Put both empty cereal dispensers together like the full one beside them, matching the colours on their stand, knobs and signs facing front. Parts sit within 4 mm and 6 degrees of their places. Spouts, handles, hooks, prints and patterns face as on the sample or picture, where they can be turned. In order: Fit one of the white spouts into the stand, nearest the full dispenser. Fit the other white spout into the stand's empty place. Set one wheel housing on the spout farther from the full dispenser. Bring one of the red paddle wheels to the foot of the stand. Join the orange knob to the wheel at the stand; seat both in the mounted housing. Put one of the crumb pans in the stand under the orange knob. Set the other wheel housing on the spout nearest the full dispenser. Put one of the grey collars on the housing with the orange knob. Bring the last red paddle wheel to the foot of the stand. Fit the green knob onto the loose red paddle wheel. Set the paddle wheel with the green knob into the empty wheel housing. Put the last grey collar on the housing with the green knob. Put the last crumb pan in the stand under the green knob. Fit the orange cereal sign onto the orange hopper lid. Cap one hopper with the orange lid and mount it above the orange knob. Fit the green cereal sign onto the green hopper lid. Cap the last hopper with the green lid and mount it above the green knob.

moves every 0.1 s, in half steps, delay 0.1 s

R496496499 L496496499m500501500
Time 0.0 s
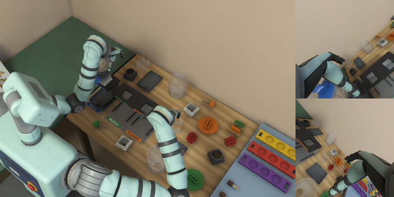C553 R523780424500600500558500581081t513490603i518589604m503590605e525774344 L465764496500600500442500419081t513510603i518411604m503411605e420781452

L501506486t500494501i500506501m500506500
L510520465t500490501i500510501m500511500e491522493
L516540449500498500500t500487503i500508502m500506500e478538498
L519560444t500498500i500501500m500501500e465550506
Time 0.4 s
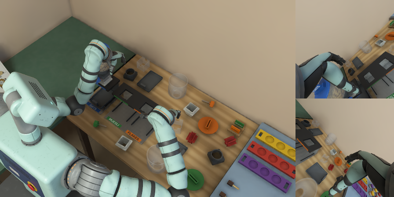C553 R523780424500600500558500581081t513490603i518589604m503590605e525774344 L468771487500600501443500418069t513500605i518420606m504419605e418786451

L519576444498498499500t500499500i500501500m500501500e450554522
R497496500 L516588444t500486500i500510500m500506500e436546544
L511596447498498499500t500501499i500500499m500503500e427534558
L506600449t500496500i500502500m500503500e431518563
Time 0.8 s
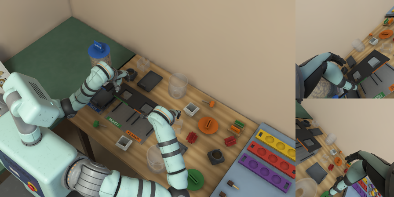C553 R523780424500600500558500581081t513490603i518589604m503590605e525774344 L472789477500600502444501417058t513494606i518425606m504422605e404796458

L502600446t500506499i500496499m500499500e441504560
L497600445497498500500e453492554
L495598445e464484546
L490596444496498499500e475500519
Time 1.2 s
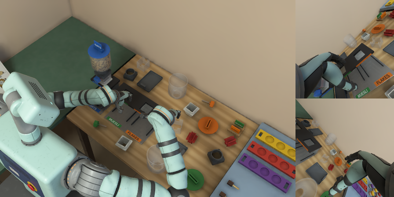C553 R523780424500600500558500581081t513490603i518589604m503590605e525774344 L472812464500600502445501417065t513499605i518421605m504422605e394795469

L487594442e483522489
L488592440498498499500e487532475
L489586443e492530471
L491578450498498499500e495526474
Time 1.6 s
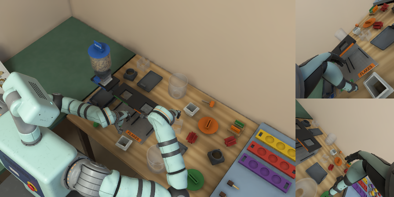C553 R523780424500600500558500581081t513490603i518589604m503590605e525774344 L470835450500600500446500416066t513499605i518421605m504421605e391802465

L493568457e500520477
L496556466e502514481
L496534479e503508487
L496512492e502502494
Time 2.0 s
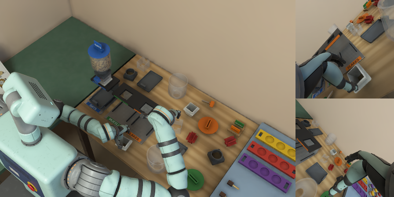C553 R523780424500600500558500581081t513490603i518589604m503590605e525774344 L469846444500600500447500415066t513499605i518421605m504421605e391805460

Le503498500
L497496500500500500500
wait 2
L498496499
hold
L496494499
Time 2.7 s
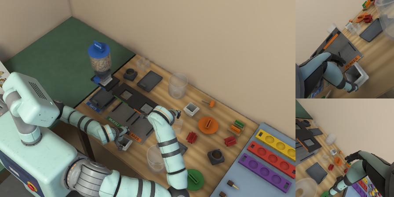C553 R523780424500600500558500581081t513490603i518589604m503590605e525774344 L469846444500600500447500415066t513499605i518421605m504421605e391805460

hold
hold
L498496499
hold
L497500500
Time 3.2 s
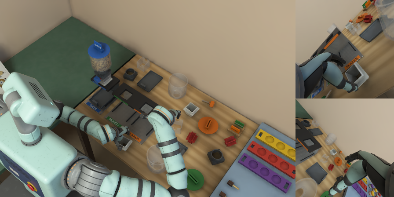C553 R523780424500600500558500581081t513490603i518589604m503590605e525774344 L469846444500600500447500415066t513499605i518421605m504421605e391805460

L499518504
L499536507500498500500
L498536506
L496530502
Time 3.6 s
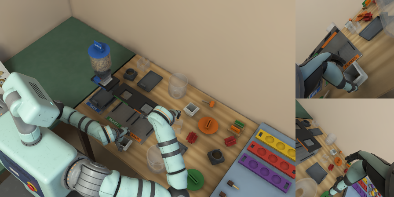C553 R523780424500600500558500581081t513490603i518589604m503590605e525774344 L469852445500600500448500415066t513499605i518421605m504421605e390806460

L497516500
hold
hold
Lt500497500i500504500m500503500
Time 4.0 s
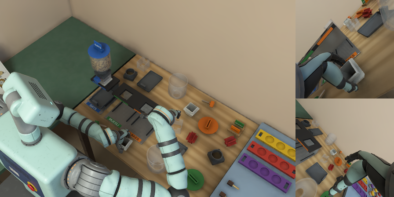C553 R523780424500600500558500581081t513490603i518589604m503590605e525774344 L469855445500600500448500415065t513499605i518422605m504422605e390806460

Lt500495500i500506500m500505500
Li500506500m500505500
Lt500498500i500502500m500501500
Lt500492501i500505501m500501500
Li500504501
Li500505501m500503500
hold
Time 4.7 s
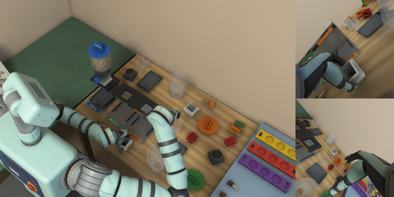C553 R523780424500600500558500581081t513490603i518589604m503590605e525774344 L469854445500600500448500415059t513497605i518426606m504425605e390806460

Lt500493500i500506500
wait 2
L498496499
L498492499
Lt500494500i500504500m500502500
Lt500493500i500505500m500504500
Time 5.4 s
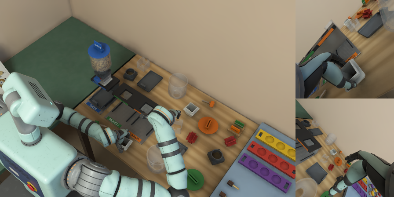C553 R523780424500600500558500581081t513490603i518589604m503590605e525774344 L469854445500600500447500415051t513491605i518430606m504426605e390806460

Lt500495500i500504500
Lt500494499i500504499
Lt500493499i500505499m500504499
Lt501491499
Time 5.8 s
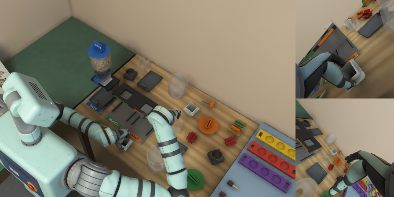C553 R523780424500600500558500581081t513490603i518589604m503590605e525774344 L469854445500600500448500415049t512491605i518432605m504428605e390806460

L496492499t501490499i500506500m500504499e502494507
L496470502t501487499i500508500m500506500
L494444505500502500500t501486498i499511499m500505500
L487422513t501486498i499511499m500505500
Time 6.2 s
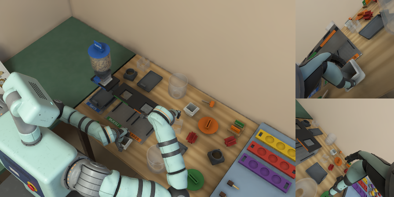C553 R523780424500600500558500581081t513490603i518589604m503590605e525774344 L469847445500600500447500415046t513490605i518432605m504431605e390805461

L478408521500504500500e488490521
L470402532500504500500e482486529
L461402543500504500500e478490528
L455406551502504501500e472490529
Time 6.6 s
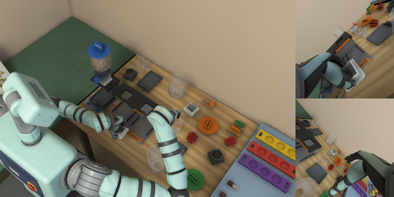C553 R523780424500600500558500581081t513490603i518589604m503590605e525774344 L463827452501600499444500417046t513490604i518432605m504431605e385803467

L451412556502504501500e471488531
L451416560500504500500e467482535
L448420566500506500500e466470544
L450422570502506501500e456432572
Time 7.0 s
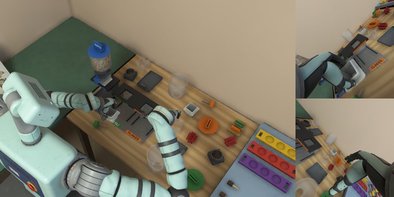C553 R523780424500600500558500581081t513490603i518589604m503590605e525774344 L452808466501600499441500419046t513490604i518432605m504431605e378799475

L451424573502504501500e448410583
L453430570e447430558
L457442565499504502500e454460533
L463454557
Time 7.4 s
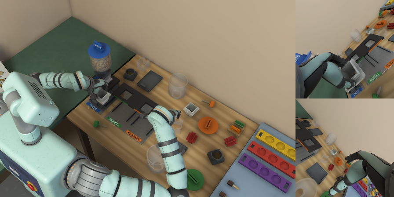C553 R523780425500600500558500581081t513490603i518589604m503590605e525774344 L442794481500600500438500421046t513490604i518432605m504431605e366784488

L472468546500502500500
L482482526
hold
hold
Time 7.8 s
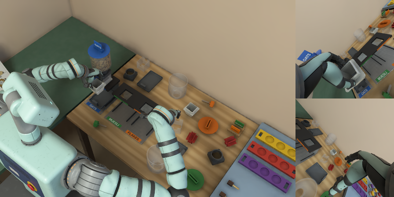C553 R523780425500600500558500581081t513490603i518589604m503590605e525774344 L438790488500600499438500422046t513490604i518432605m504431605e362782490

hold
hold
L498496499
B501495500
B503485500
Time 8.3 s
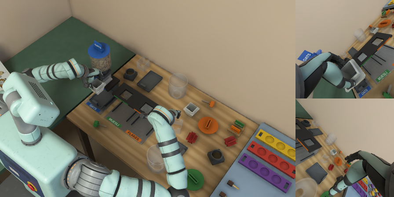C553 R523779424500600500558500581081t513490603i518589604m503590605e526774343 L439790488500600499438500422046t513490604i518432605m504431605e363782489

L502498497502500501500 B505475500
L511496493t500486498 B507466500
B508457500
B510450501
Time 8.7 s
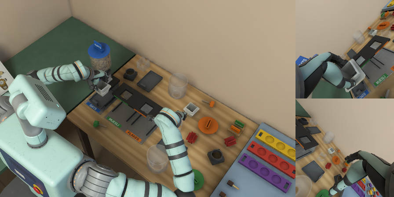C553 R534779420500600500558500581081t513490603i518589604m503590605e540774337 L450790483500600500438500422046t513490604i518432605m504431605e377782483

B511444501
B512440500
B512437500
B513437501
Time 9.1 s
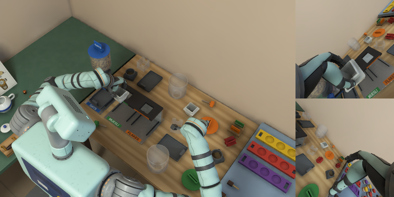C553 R558780409500600500558500581081t513490603i518589604m503590605e564774326 L474790472500600500438500422046t512490604i518432605m504431605e400782472

B513437501
B512439500
B511442500
B510448500
